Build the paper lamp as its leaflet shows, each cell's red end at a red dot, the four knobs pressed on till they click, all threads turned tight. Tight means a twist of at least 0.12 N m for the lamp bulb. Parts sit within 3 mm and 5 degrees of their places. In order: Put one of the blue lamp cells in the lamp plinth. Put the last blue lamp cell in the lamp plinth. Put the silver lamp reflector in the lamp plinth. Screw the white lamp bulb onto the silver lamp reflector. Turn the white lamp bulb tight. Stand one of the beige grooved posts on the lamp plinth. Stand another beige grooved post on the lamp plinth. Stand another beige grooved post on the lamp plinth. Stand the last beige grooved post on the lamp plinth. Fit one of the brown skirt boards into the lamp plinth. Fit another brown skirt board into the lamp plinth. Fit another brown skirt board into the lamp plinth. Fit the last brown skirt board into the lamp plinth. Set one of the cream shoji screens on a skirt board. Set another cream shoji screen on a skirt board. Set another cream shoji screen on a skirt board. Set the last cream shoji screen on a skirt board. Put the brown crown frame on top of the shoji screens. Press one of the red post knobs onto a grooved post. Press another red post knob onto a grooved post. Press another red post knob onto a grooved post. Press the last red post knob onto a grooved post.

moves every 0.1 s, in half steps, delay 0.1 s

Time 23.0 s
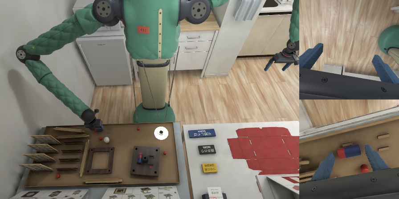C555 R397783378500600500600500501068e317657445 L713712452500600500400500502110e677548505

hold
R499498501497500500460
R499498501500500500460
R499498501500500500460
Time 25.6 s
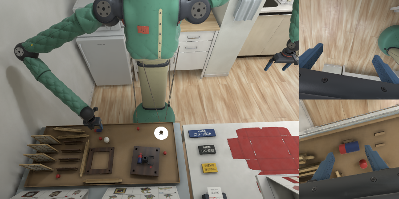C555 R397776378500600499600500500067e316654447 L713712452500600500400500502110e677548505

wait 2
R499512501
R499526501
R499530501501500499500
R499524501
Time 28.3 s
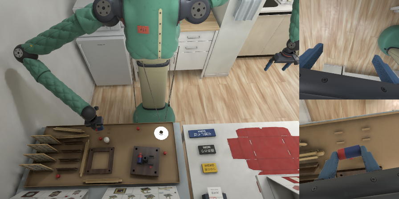C555 R411764370500600500598500522049e318656439 L713712452500600500400500502110e677548505

R588480448500462500500
R587486453500462500500
R587488453499462499500e553534419
R590490453499462499500
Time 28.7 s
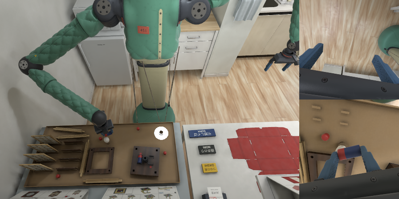C555 R428762360500600500589500545049e328664423 L713712452500600500400500502110e677548505

R588488451500462500500
R590488453499462501500
R588490451497464500500
R588490451499464499500e571516418
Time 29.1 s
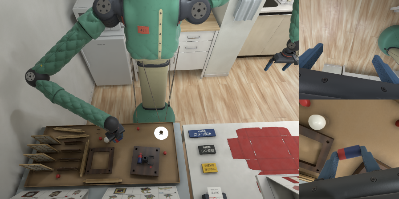C555 R448760348500600500573500569049e341670406 L713712452500600500400500502110e677548505

R586490451500462500500
R586488451500462500500
R588488451500462500500
R588488451499462499500
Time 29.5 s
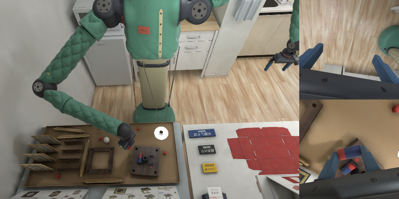C555 R467759337500600500550500586049e357672390 L713712452500600500400500502110e677548505

R587488453499462499500
R585492454500464500500e588500433
R587494453499464501500e592496434
R578500458497466500500
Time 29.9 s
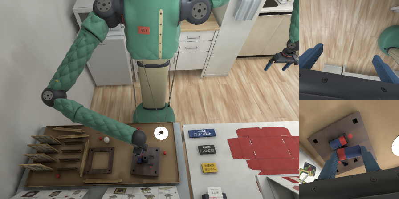C555 R486758326499600500524500597049e374673376 L713712452500600500400500502110e677547505

R567508463499470499500
R542524478500482500500
R519534491500492500500
R503540500
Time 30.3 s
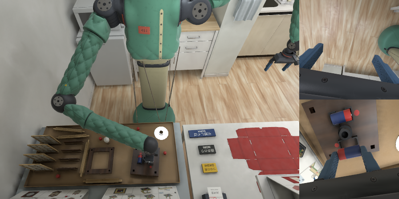C555 R497763320499600500509500600049e385675371 L714712452500600500400500502110e676547505

R499536501
R499520501
R499504501
hold
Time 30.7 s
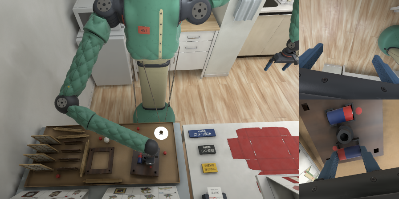C555 R497768320499600500509500600049e387678372 L713712452500600500400500502110e676547505

hold
hold
hold
hold
R494496503
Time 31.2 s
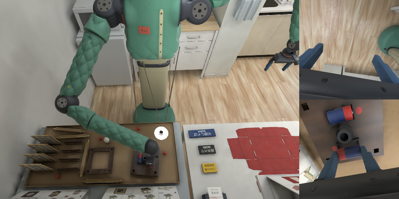C555 R497768320499600500509500600049e387678372 L713712452500600500400500502110e676547505

hold
hold
hold
R500498503
R499502501
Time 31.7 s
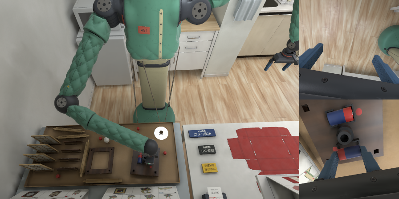C555 R496768320499600500509500600049e387678372 L713712452500600500400500502110e676547505

R499506501
R497506503
R497506503
R497508503
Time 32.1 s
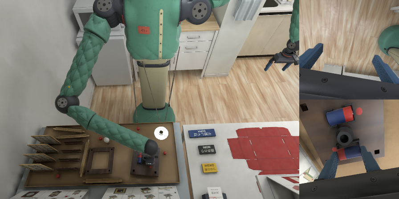C555 R496770320499600500509500600049e387678372 L713712452500600500400500502110e676547505

R499508501
R499506501
R499506501
R497506503e512500495
